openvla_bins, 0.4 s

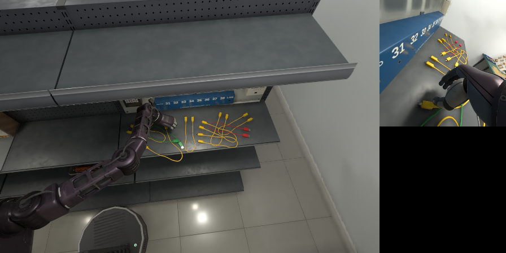R -115 -17 1048, -3 32 95, 99 11 0, 27, tips 13 19 104, 17 59 105, 3 59 105, -10 60 102, -23 61 92. Base. Camera 2001, -1 -50 -87

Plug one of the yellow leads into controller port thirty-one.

112 119 132 138 141 109 88 128 128 128 128 128 128 128 128 128 128 128 128 128 128 128 128 128 128
